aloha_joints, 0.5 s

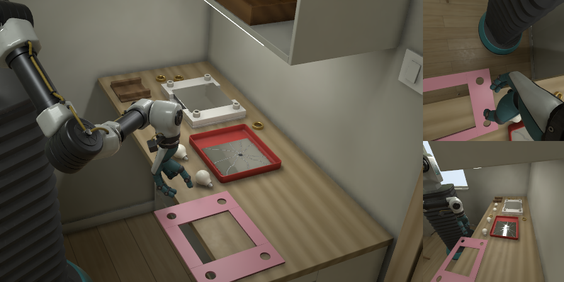R joints -22 55 112 46 -81 -91, 278 -495 78, 23 -61 -76, -26 71 -65, 49, tips 15 14 124, 24 78 125, 6 79 125, -10 40 66, -22 39 59. Torso joints 431. Base. Camera -632 -1273 1033, 67 50 -55, 63 -78 6
[-0.390, 0.966, 1.958, 0.805, -1.411, -1.597, 0.51, 0.015, 0.014, 0.124, 0.024, 0.078, 0.125, 0.006, 0.079, 0.125, -0.010, 0.040, 0.066, -0.022, 0.039, 0.059, 0.431, 0.000, 0.000, 0.000]

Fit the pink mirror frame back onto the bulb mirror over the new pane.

[-0.388, 0.963, 1.957, 0.802, -1.414, -1.598, 0.52, 0.015, 0.014, 0.124, 0.024, 0.079, 0.125, 0.006, 0.079, 0.125, -0.010, 0.041, 0.066, -0.021, 0.039, 0.059, 0.431, -0.009, -0.021, -0.206]
